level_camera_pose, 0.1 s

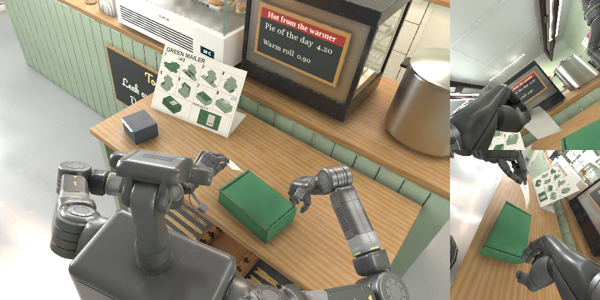R 281 934 718, 6 99 -11, -46 12 88, 23, tips 15 28 124, 21 65 125, 4 66 125, -13 66 122, -27 69 109. L 43 899 864, 61 47 64, -33 88 -34, 0, tips 15 -44 123, 17 -53 124, 7 -45 63, -10 -43 56, -22 -41 51. Base. Camera 1896, 3 70 72, 100 -5 0
R570733430506599489454512588023t500500500i500500500m500500500r500500500l500500500 L511725466561547564467588466000t500500500i500500500m500500500r500500500l500500500 B500500500

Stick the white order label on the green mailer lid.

L521725458562547563467588466000t505474487i507532480
